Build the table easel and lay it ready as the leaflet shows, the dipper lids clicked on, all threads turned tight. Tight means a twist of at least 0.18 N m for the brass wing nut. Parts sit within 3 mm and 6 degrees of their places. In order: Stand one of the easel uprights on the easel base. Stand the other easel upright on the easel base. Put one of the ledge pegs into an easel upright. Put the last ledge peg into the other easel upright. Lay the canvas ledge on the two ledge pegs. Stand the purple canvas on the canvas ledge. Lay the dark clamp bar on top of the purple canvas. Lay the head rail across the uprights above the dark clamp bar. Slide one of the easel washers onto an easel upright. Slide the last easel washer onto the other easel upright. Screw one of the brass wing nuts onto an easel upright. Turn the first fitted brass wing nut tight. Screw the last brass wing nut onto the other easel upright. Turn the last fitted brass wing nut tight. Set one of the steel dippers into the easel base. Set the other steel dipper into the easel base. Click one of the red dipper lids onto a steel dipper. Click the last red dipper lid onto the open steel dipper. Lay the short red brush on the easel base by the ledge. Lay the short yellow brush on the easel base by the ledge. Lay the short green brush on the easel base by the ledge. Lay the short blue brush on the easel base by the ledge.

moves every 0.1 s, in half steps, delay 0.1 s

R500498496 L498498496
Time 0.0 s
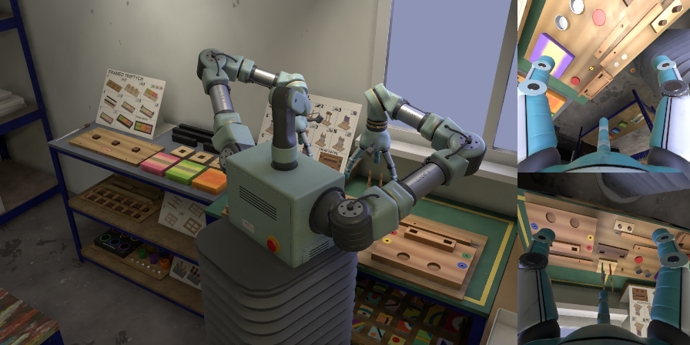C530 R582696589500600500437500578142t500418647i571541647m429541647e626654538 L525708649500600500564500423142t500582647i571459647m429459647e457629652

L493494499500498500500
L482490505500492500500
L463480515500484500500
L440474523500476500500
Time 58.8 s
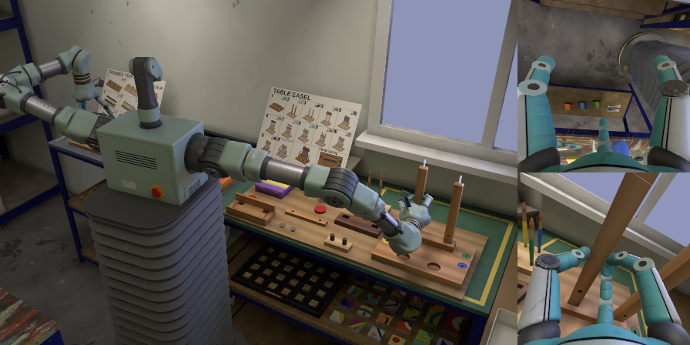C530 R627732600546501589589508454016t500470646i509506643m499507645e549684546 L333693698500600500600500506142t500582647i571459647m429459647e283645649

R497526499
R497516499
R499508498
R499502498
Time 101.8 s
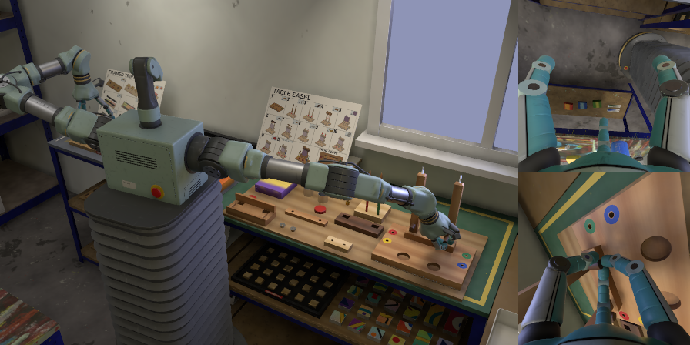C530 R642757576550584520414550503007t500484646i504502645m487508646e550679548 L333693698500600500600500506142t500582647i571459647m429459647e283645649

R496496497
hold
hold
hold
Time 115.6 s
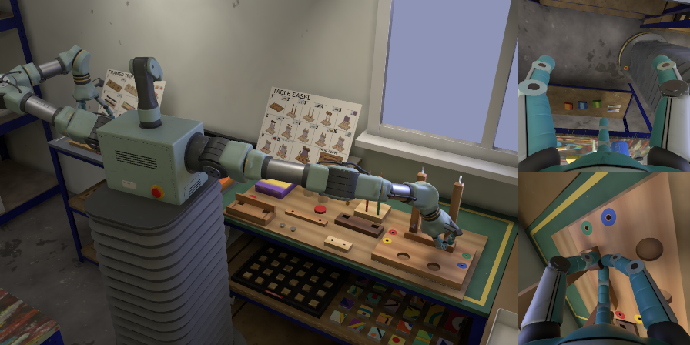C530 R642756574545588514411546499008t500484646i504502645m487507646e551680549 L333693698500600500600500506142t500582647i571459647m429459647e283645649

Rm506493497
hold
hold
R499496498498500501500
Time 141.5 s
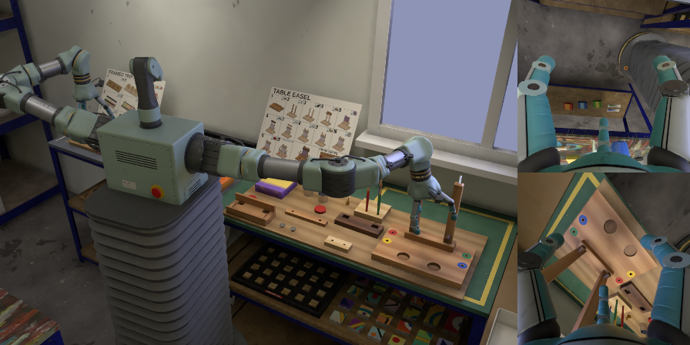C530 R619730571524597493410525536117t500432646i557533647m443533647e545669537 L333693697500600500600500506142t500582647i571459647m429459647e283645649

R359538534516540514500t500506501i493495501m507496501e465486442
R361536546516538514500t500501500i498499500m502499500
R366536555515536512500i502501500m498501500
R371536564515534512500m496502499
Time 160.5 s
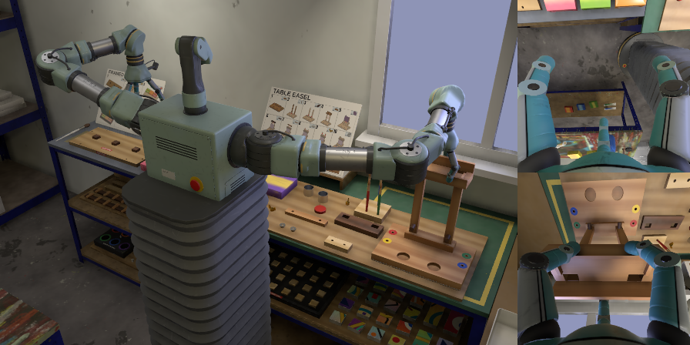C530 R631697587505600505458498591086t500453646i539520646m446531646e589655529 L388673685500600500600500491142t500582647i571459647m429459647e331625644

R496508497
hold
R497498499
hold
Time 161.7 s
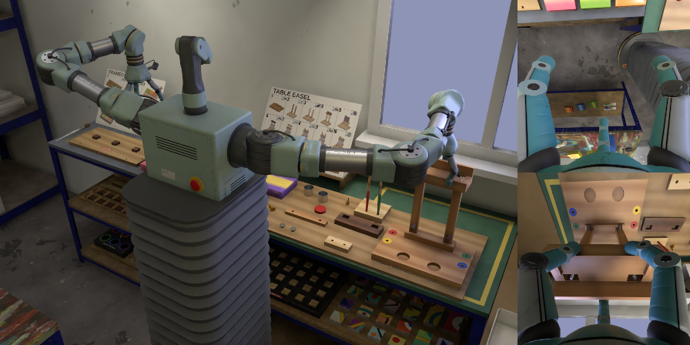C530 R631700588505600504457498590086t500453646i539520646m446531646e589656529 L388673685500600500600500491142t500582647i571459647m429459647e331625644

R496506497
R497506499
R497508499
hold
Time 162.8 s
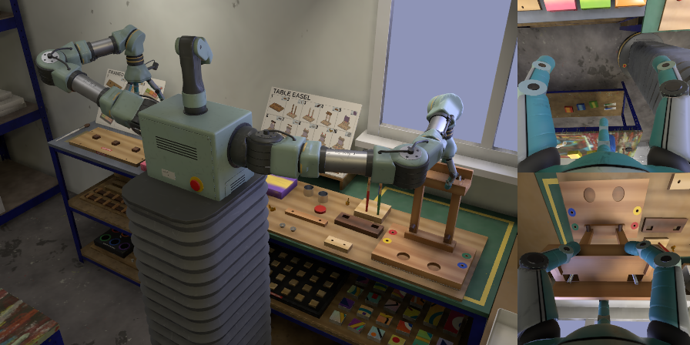C530 R631702588505600504457498590086t500453646i539520646m446532646e589657528 L388673685500600500600500491142t500582647i571459647m429459647e331625644

hold
Rt499504500i488504498m524487499
Rt499504500
Rt499504500
Rt499504500
R496500497t499504500
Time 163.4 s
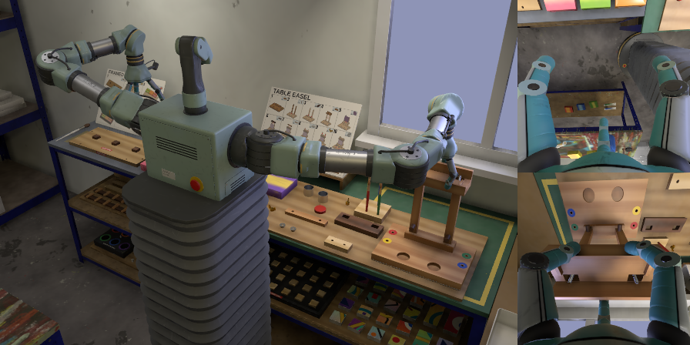C530 R631702588505600505457498590086t500453646i539520646m446532646e589657528 L388673685500600500600500491142t500582647i571459647m429459647e331625644

R496508497t499504500
R496522497t499504499
R496540497t499504499
R496554497500500500500t499504499
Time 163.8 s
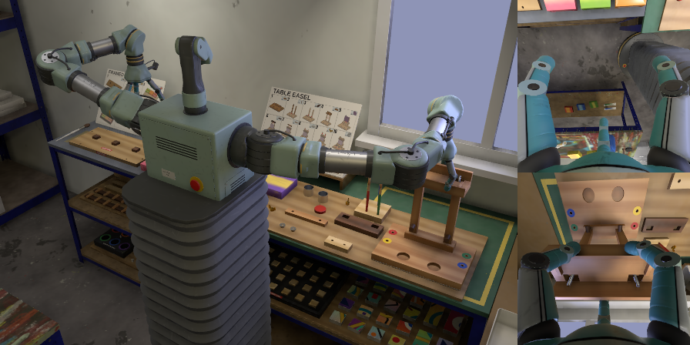C530 R631705588505600505457498590086t500454646i539520646m446532646e588658528 L387673686500600500600500491142t500582647i571459647m429459647e331625644

R496564497t499504500
R496568497t499504500
R496570497t499504500
R496570497t499504500
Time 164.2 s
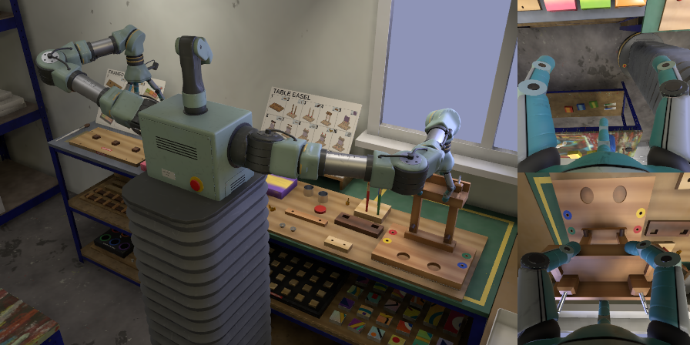C530 R631717588505600505457498590086t500454647i539520646m447532646e588662527 L388673685500600500600500491142t500582647i571459647m429459647e331625644

R496570497m524486499
R495570498t499504499
R495570498t499504499
R495570498t499504499
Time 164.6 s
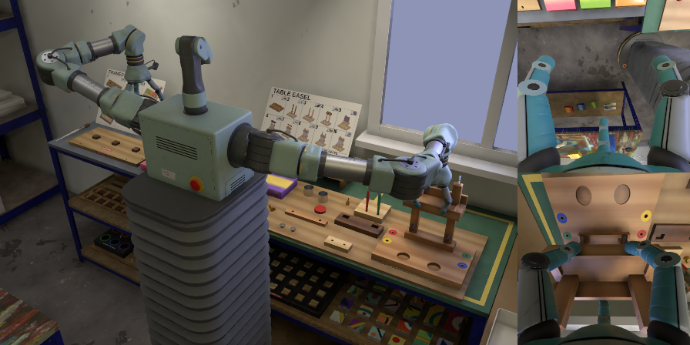C530 R631728588505600505457498590086t500454646i539520646m446532646e588666527 L388673685500600500600500491142t500582647i571459647m429459647e331625644

R495570498t499504500
R495570498t499504500
R495568498t499503500
R495560498t499504500
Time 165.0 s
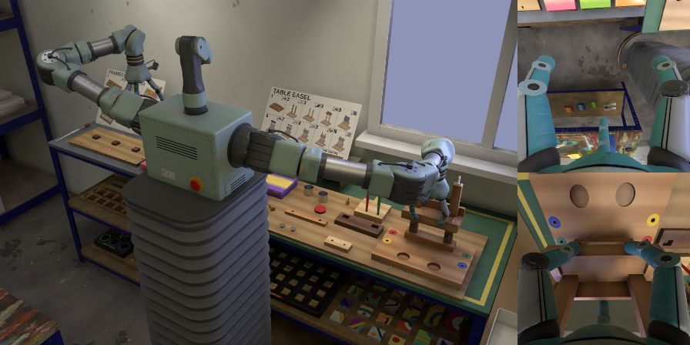C530 R631740588505600505457498590086t500454647i539520646m446532646e587670528 L388673685500600500600500491142t500582647i571459647m429459647e331625644

R495548498
R495534498
R495520498t499504499
R495510498t499504499i489504499m525487499
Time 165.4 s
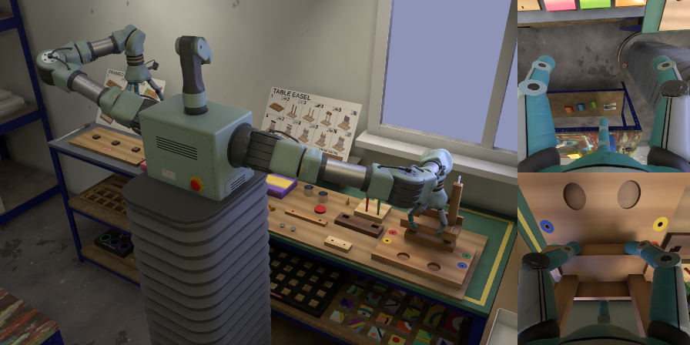C530 R631747588506600505457498590085t500454647i539520646m446532646e587673529 L388673685500600500600500491142t500582647i571459647m429459647e331625644

Rt499503499
R495502498t500502500i495501500m513493501
Rt500500501i500500499m500499500
Rt500499500i501501500m499501500
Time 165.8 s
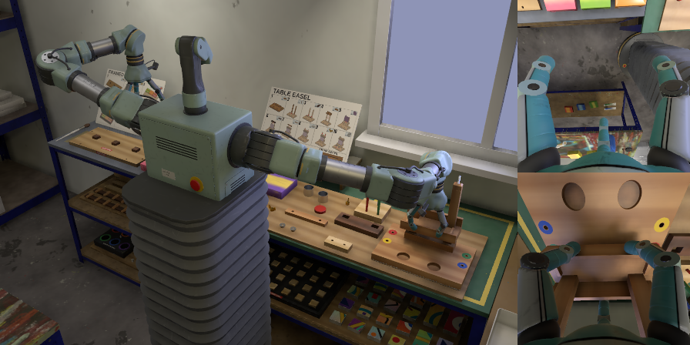C530 R631748588505600505457498590086t500453647i539518646m445532646e587674529 L388673685500600500600500491142t500582647i571459647m429459647e331625644

Rt500497500i502503500m498501500
Rt500496500i504504500m498502500
Rt500489500i511508500m495504500
Rt500482500i518512500m487508500
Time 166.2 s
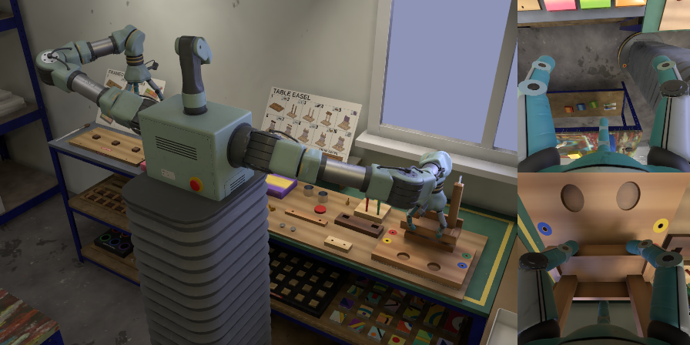C530 R631748588505600505458498591097t500448647i544523646m441534646e587674529 L387673685500600500600500491142t500582647i571459647m429459647e331625644

Rt500483500i516511500m489506500
Rm496502500
Rm503498501
Rm506496501
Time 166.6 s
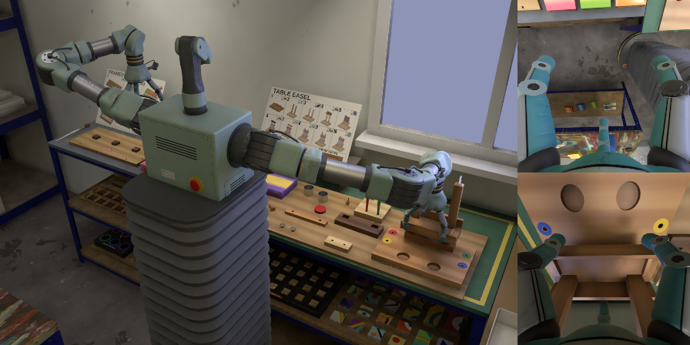C530 R631748588505600505458498591128t500431647i560533646m432540646e587674529 L387673685500600500600500491142t500582647i571459647m429459647e331625644

Ri500501500m506496500
Rm506496500
hold
hold
hold
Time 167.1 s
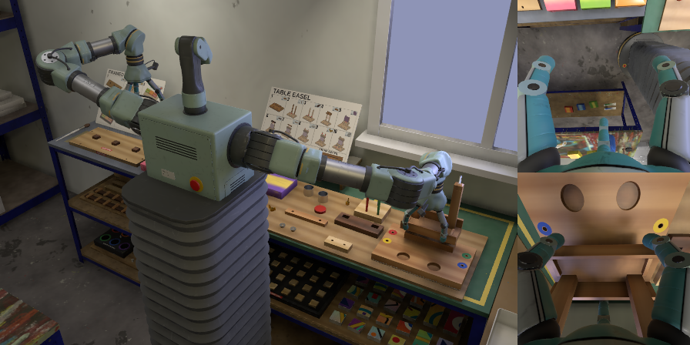C530 R631748588505600505458498591122t500430647i560534646m440535647e587674529 L387673685500600500600500491142t500582647i571459647m429459647e331625644

hold
hold
R499498498
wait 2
R499492498
R499484498
R499472498
R499462498
R499448498
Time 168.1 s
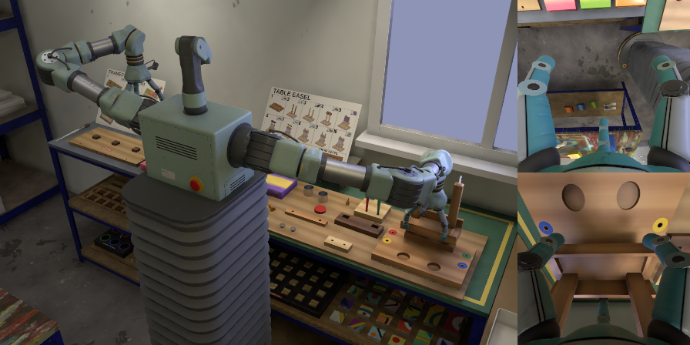C530 R631746588505600505457498590122t500430647i560534646m440535647e587672529 L387673685500600500600500491142t500582647i571459647m429459647e331625644

R499438498
R499436498
R497440499
R499450498
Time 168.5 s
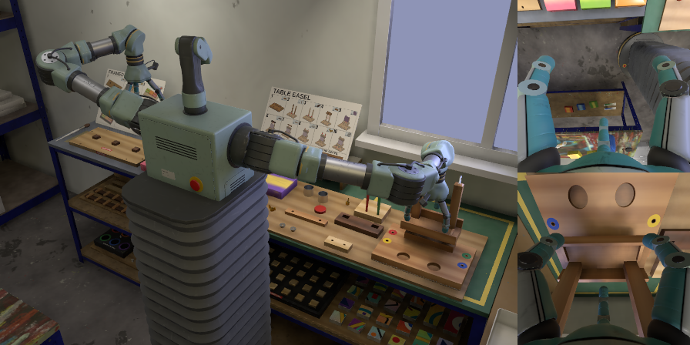C530 R631736588505600505458498591122t500430647i560534646m440535647e587669528 L387673685500600500600500491142t500582647i571459647m429459647e331625644

R499460498
hold
R499486498
hold
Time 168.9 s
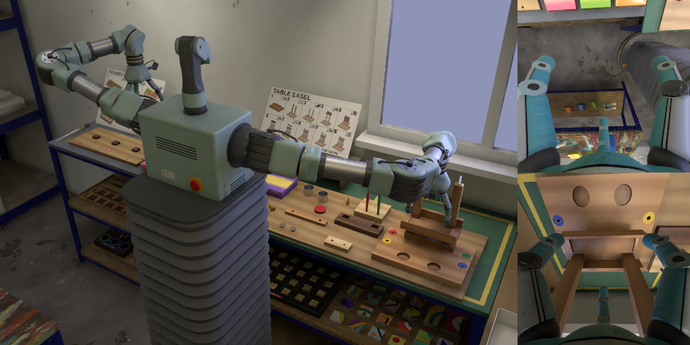C530 R631731588505600505458498591122t500430647i560534646m440535647e588667527 L387673685500600500600500491142t500582647i571459647m429459647e331625644

hold
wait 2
Rt500494499i506504499m494503499
Rt500480493i518511494m482510494
R497498499t500468486i529516487m472517487
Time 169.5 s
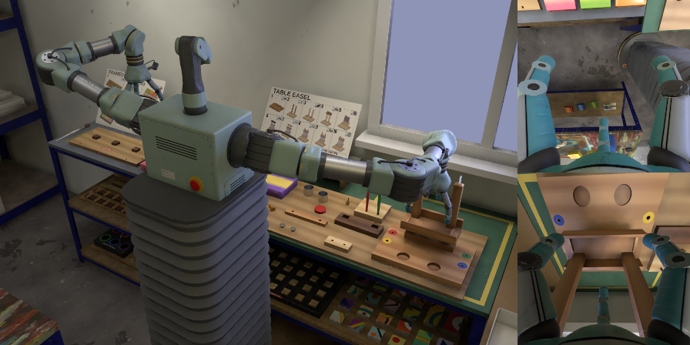C530 R631730588505600505458498591130t500427646i563537646m437536646e588667527 L387673685500600500600500491142t500582647i571459647m429459647e331625644

Rt500469483i528516484m472517484
Rt500482488i519511487m481511487
Rt500492493
hold
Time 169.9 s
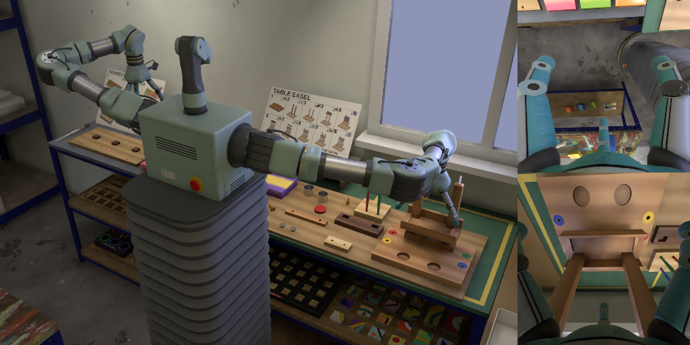C530 R631730588505600505458498591142t500393629i594554630m406554630e588667527 L387673685500600500600500491142t500582647i571459647m429459647e331625644

hold
R496484500t500504503i496498503m504498503
R493468504t500512510i488493508m512493508
R483444511i489494508
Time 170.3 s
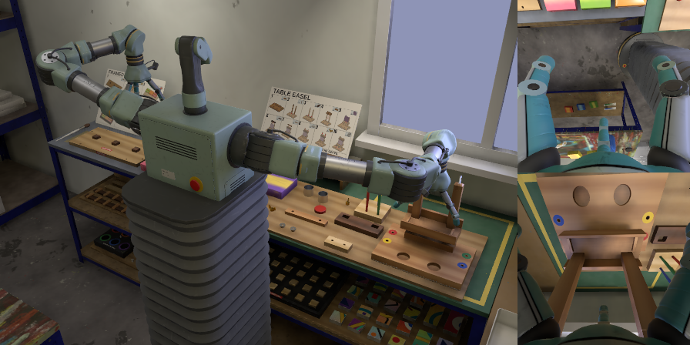C530 R631729588505600505458498591142t500396631i591552632m410552633e588667527 L387673685500600500600500491142t500582647i571459647m429459647e331625644

R475426520t500512509i490494507m509495506
R460406535t500506504i496498503m506497504
R447394549t500504503i496497503m504498503
R433392565500498500500t500501500i497498502
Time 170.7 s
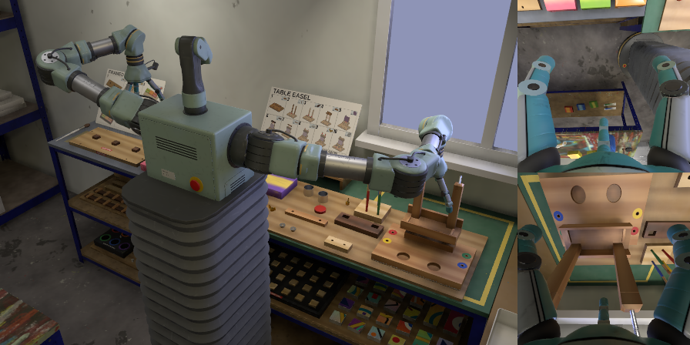C530 R625716593505600505458498591142t500407640i582547639m419547639e588663529 L387673685500600500600500491142t500582647i571459647m429459647e331625644

R420398576499496498500t500506503i491495505m507496504
R410410586500488496500t500501501i499499501m501499501
R402420593499480494500t500505502i494497503m506496503
R395432596499470489500t500499500i501500500m500500501
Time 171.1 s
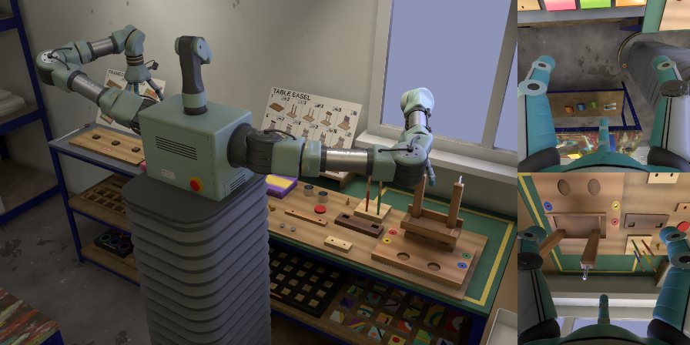C530 R612700607507600505453499588142t500410642i577544642m423544642e590658538 L387673686500600500600500491142t500582647i571459647m429459647e331625644

R392440600497460486500t500498499i503502499m497502499
R389450602497452481500e500466599
R389456602496446480500e495462607
R388462605498444479500m499500499e489464612
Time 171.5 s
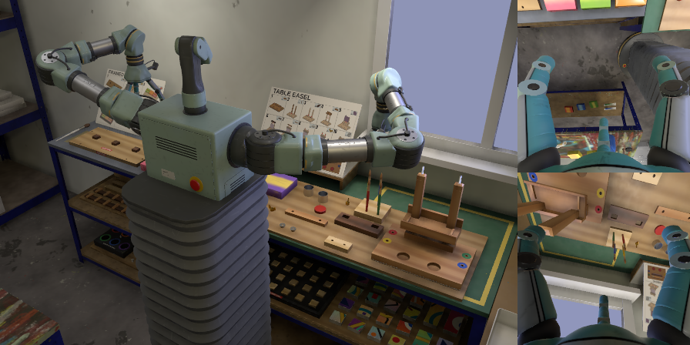C530 R595692624515599506433506574142t500408641i579546641m421546641e591653553 L387673686500600500600500491142t500582647i571459647m429459647e331625644

R386468605498444479500e482460616
R386474605498444479500e474454618
R386476605498444479500
R387480603498444479500
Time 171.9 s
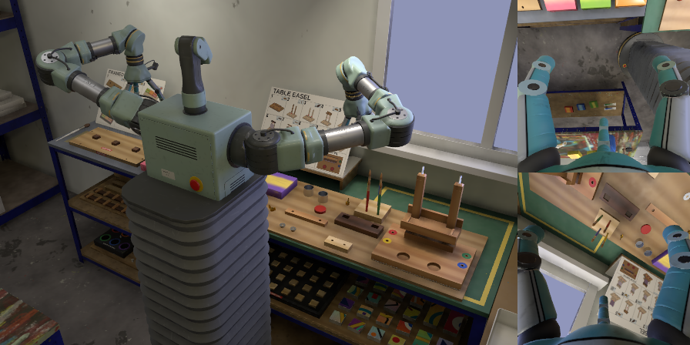C530 R577687642525596510414517549142t500408641i580546641m420546640e588646572 L387673686500600500600500491142t500582647i571459647m429459647e331625644

R390484601497446481500
R401490591498452483500
R415492579499458485500
R435494557501468488500
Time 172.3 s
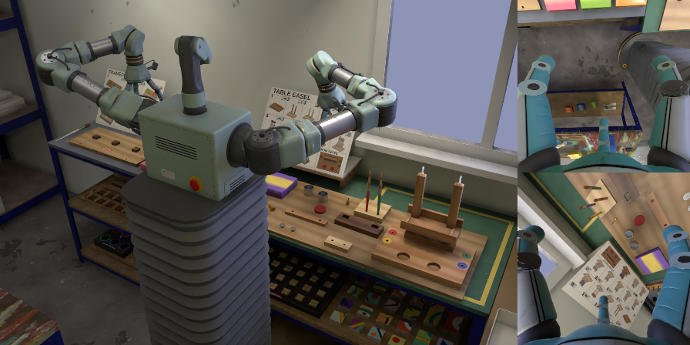C530 R561686658531594516407527523142t500408641i580546641m420546640e580641590 L387674686500600500600500491142t500582647i571459647m429459647e331625644

R455494539500478491500
R475496520500488496500
R489498508
hold
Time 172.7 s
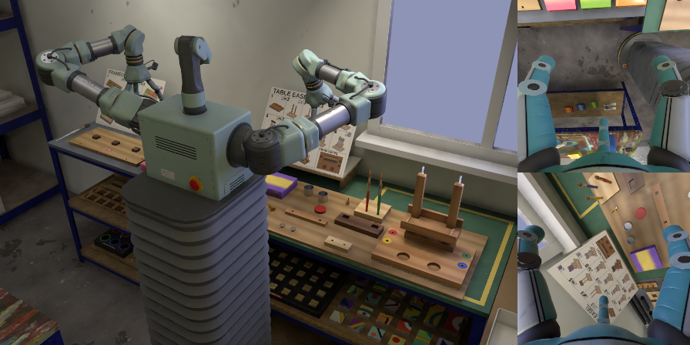C530 R555685664533592519406531513142t500408641i580546641m420546640e576639596 L387673686500600500600500491142t500582647i571459647m429459647e331625644

hold
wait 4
R502498495
hold
hold
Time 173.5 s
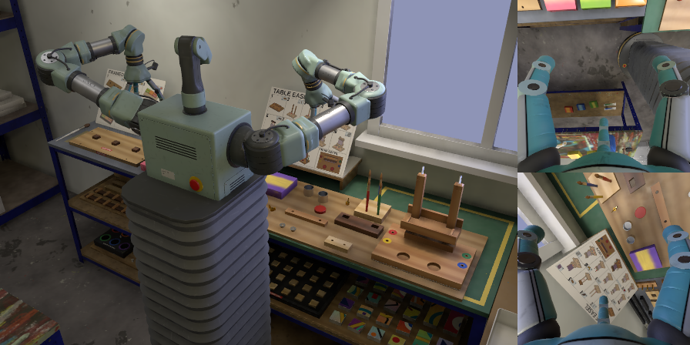C530 R555685664533592519406531513142t500408641i580546641m420546640e576640596 L387673686500600500600500491142t500582647i571459647m429459647e331625644

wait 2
R503500496 L500500496
R503506496e500512500 L500506496e503508505
R503516496e500522500 L501516497e503520505
R500530496e499536503 L501530497e503534505
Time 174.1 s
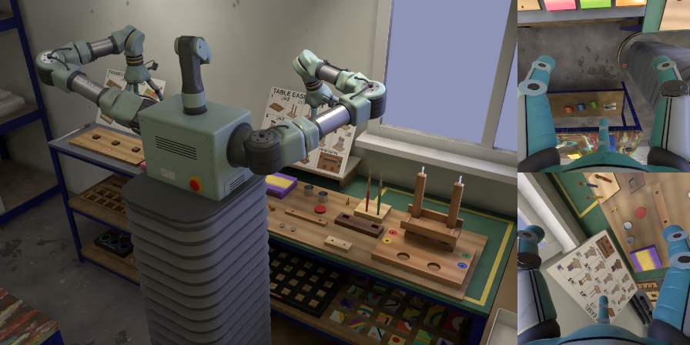C530 R555686664533592519406531513142t500408641i580546641m420546640e576641596 L387674686500600500600500491142t500582647i571459647m429459647e331626644

R500542496e499546503 L501542497e503546505
R501552497e499556503 L500552496e500554504
R501562497e501562502 L500562496e500560504
R501564497e499564503 L500562496e500562504
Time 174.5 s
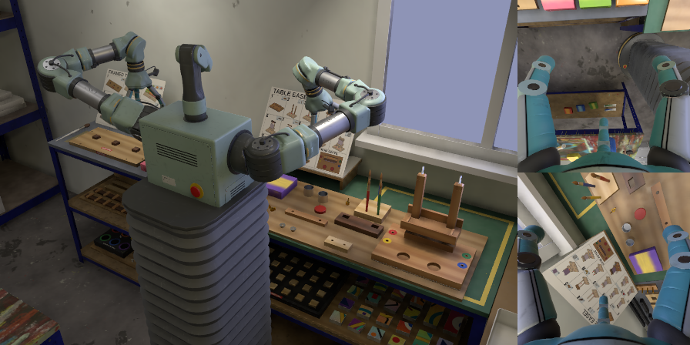C530 R555694664533593519406531513142t500408641i580546641m420546640e577649596 L387682686500600500600500491142t500582647i571459647m429459647e331634644

R500562496e499564503 L500562496e501562506
R500554496e499558503 L500554496e503558505
R500550496e499556503 L500552496e503556505
R501552497e499556503 L500552496e503556505
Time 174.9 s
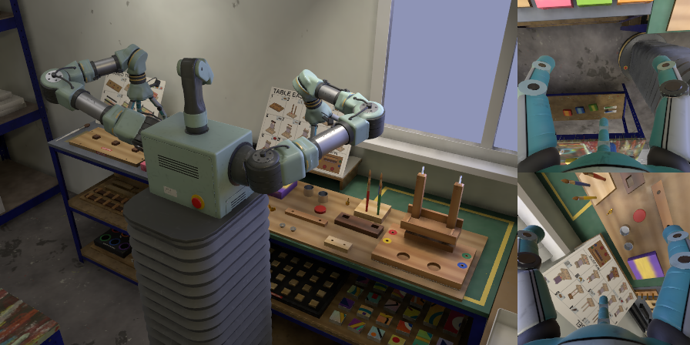C530 R555704664533592519406531513142t500408641i580546641m420546640e577659596 L387692686500600500600500490142t500582647i571459647m429459647e330644644

R501550497e499556503 L500550496e503554505
R501552497e499556503 L501552497e503554505
R501550497e499554503 L501550497e503554505
R501552497e499556503 L501552497e503556505
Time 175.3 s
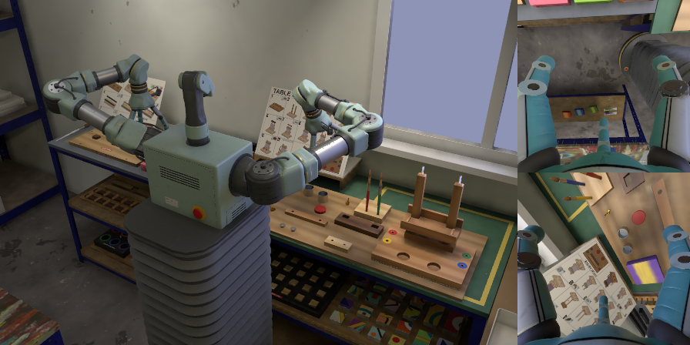C530 R555713664533592519406531513142t500408641i580546641m420546640e577668596 L387701686500600500600500490142t500582647i571459647m429459647e330653645

R501554497e499556503 L500552496e502556504
R498552496e499556503 L500550496e502556504
R498552496e499556503 L498550496e502556504
R500550496e499556503 L499550498e502556504
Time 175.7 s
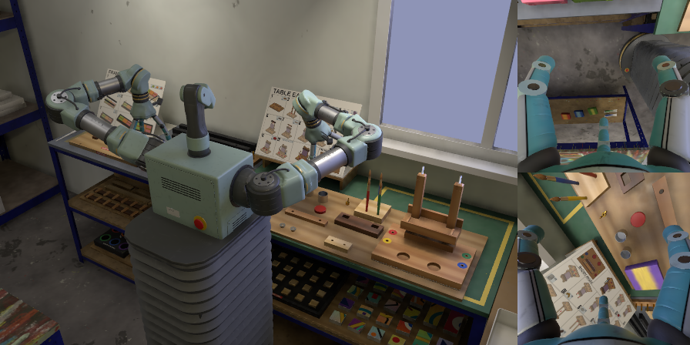C530 R555722664533592519406531513142t500408641i580546641m420546640e577677596 L387710686500600500600500491142t500582647i571459647m429459647e330662644

R501554497e499558503 L499554498e503558505
R501556497e501560502 L501556497e503558505
R501556497e499558503 L501556497e503558505
R501554497e499558503 L500556496e502558504
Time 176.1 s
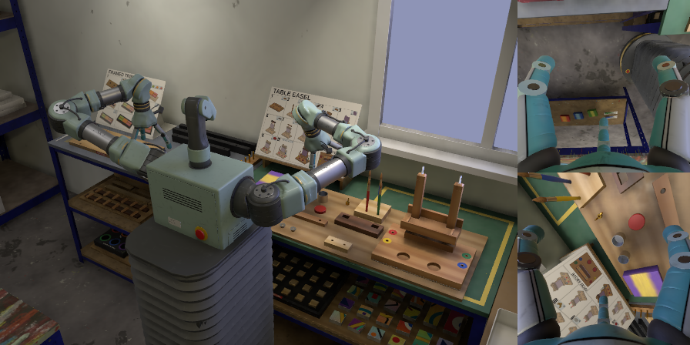C530 R555731664533592519406531513142t500408641i580546641m420546640e577686596 L387719686500600500600500491142t500582647i571459647m429459647e331671645

R501554497e499558503 L500554496e502558504
R501554497e499558503 L500552496e502558504
R501548497e498556501 L501548497e503554505
R501540497e498548501 L501540497e505548504
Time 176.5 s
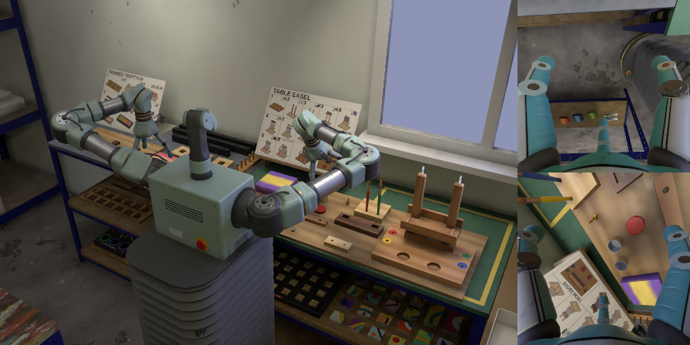C530 R555740664533592519406531513142t500408641i580546641m420546640e576696596 L387729686500600500600500491142t500582647i571459647m429459647e331680644

R501528497e498534501 L501528497e504534503
Re498520501 Le502522504
hold
hold
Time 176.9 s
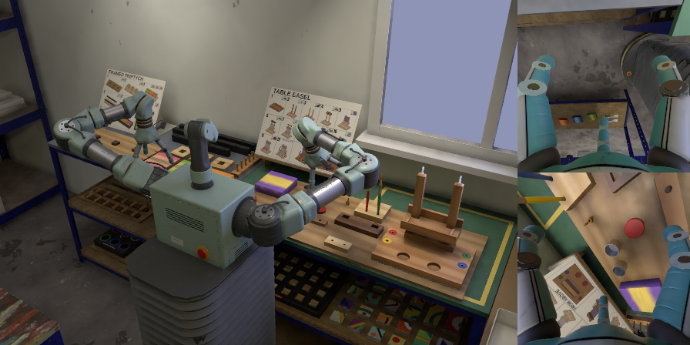C530 R555745664533592519406531513142t500408641i580546641m420546640e576700596 L387733686500600500600500491142t500582647i571459647m429459647e331685644

hold
R490502507501494497500
R480502517500488496500
R461502534498480492500
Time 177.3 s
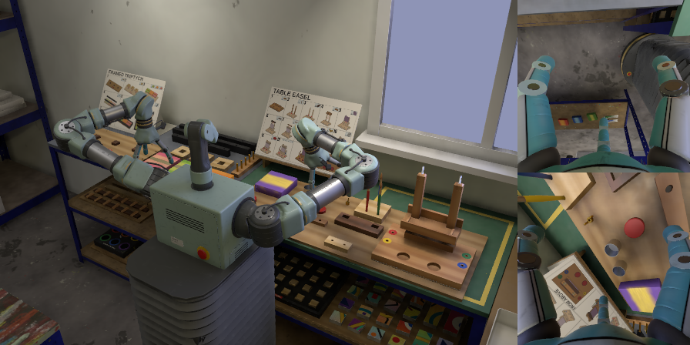C530 R554745665533592520406532511142t500408641i580546641m420546640e576700597 L387733686500600500600500491142t500582647i571459647m429459647e331685644

R447504550499472489500
R429506567499462485500
R414510582497452481500e433482574
R404512589498444479500
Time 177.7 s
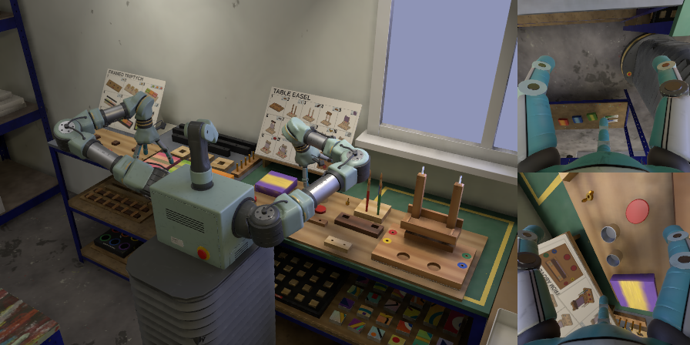C530 R544746676536590525408539492142t500408641i580546641m420546640e568698607 L387734686500600500600500491142t500582647i571459647m429459647e331685644

R402516593497440477500
R403520590497438477500
R407524585497436477500
R413528580499436476500
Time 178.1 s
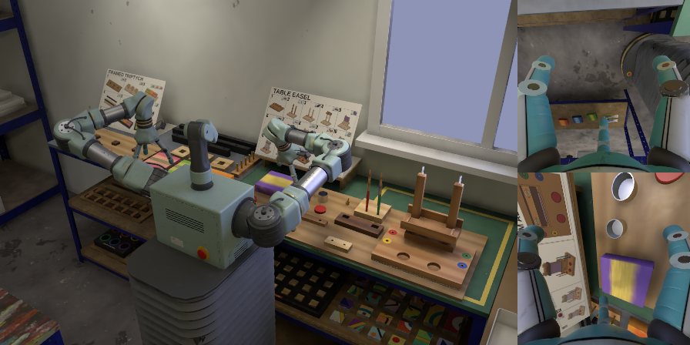C530 R528750692537586535422549461142t500408641i580546641m420546640e555697620 L387734686500600500600500491142t500582647i571459647m429459647e331685644

R422530571499436476500
R436530559499444478500
R449526545500450482500
R464522530500462487500
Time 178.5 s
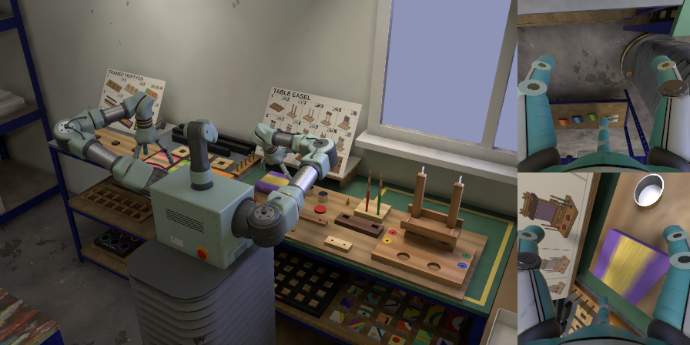C530 R517755703534582546446557438142t500408641i580546641m420546640e546700626 L387734686500600500600500491142t500582647i571459647m429459647e331685644

R476514519500474491500
R487508509500484496500
hold
hold
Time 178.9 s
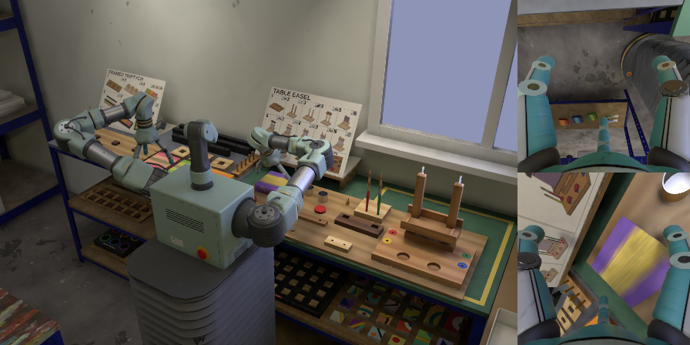C530 R514757706532581549456559432142t500408641i580546641m420546640e545702627 L387734686500600500600500491142t500582647i571459647m429459647e331685644

hold
hold
R502502499505500497500
R503510501508500494500e496502502
R505524502513500491500e496500502
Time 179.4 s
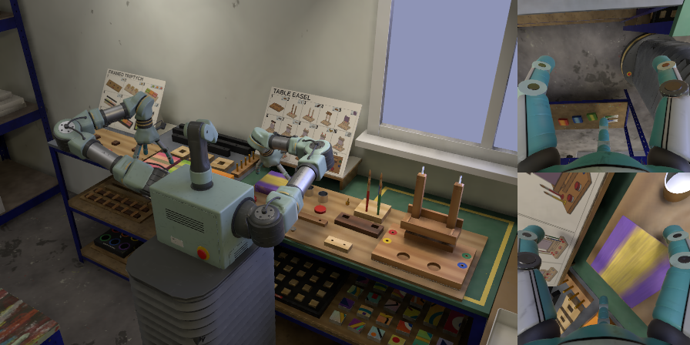C530 R514757706532580551457560432142t500408641i580546641m420546640e545702627 L387734686500600500600500491142t500582647i571459647m429459647e331685644

R506534503513498491500e493498504
R505540502512498493500e493498504
R503540501e491500505
R502532499e489500506
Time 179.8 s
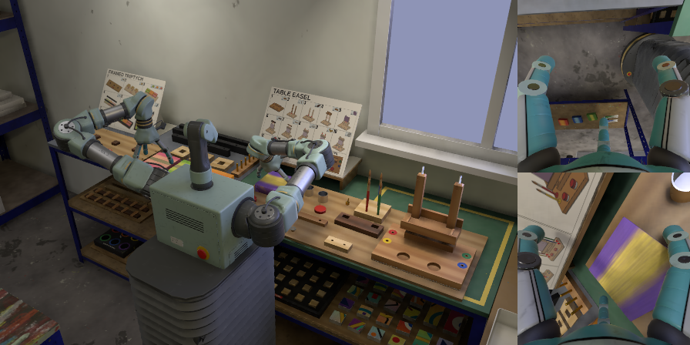C530 R515763707535575556460566436142t500408641i580546641m420546640e544702628 L387734686500600500600500491142t500582647i571459647m429459647e331685645

R501520497e489498506
R501510497
hold
hold
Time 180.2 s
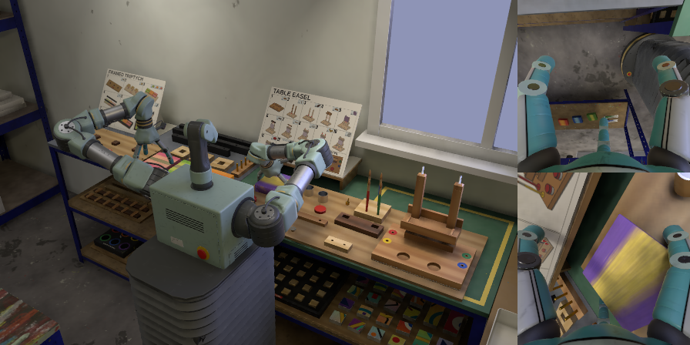C530 R515767707536574557461567437142t500408641i580546641m420546640e543701628 L387734686500600500600500491142t500582647i571459647m429459647e331685645

hold
Rt500504503i495497503m503499502
Rt500505504i494497504m504498503
Rt500505503i499499501m501500501
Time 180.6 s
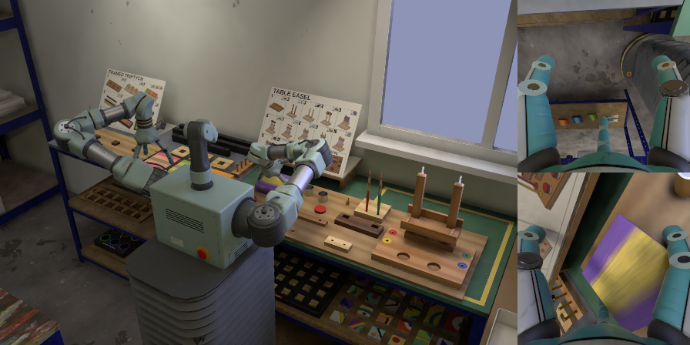C530 R515767707535574557461567437142t500411643i578545642m421545641e543701628 L387734686500600500600500491142t500582647i571459647m429459647e331685645

Rt500504502m499501499
Rt500504502
Ri499500500
hold
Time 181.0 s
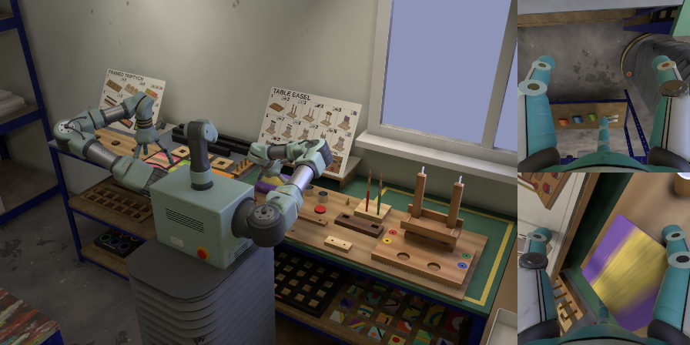C530 R515767707535574557461567437142t500416646i579545642m420546640e543701628 L387734686500600500600500491142t500582647i571459647m429459647e331685645

Rt500502501
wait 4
Rt500497498i498500501m501500501
Rt500501499i493497503m506497503
Rt500507502i487493506m512493506
Rt500512504i481490508m518490508
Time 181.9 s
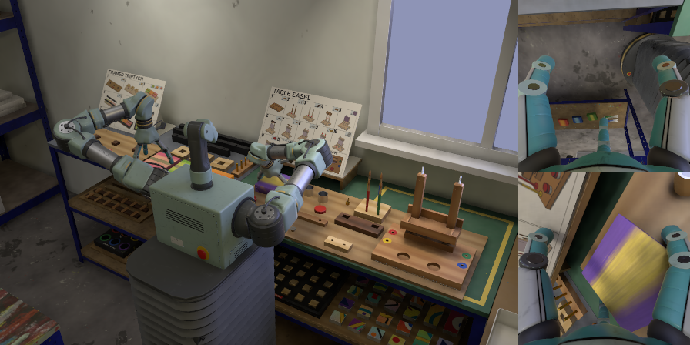C530 R515767707535574557461567437142t500418646i577544642m422545642e543701628 L387734686500600500600500491142t500582647i571459647m429459647e331685645

Rt500510503
Ri484494505m515494505
hold
hold
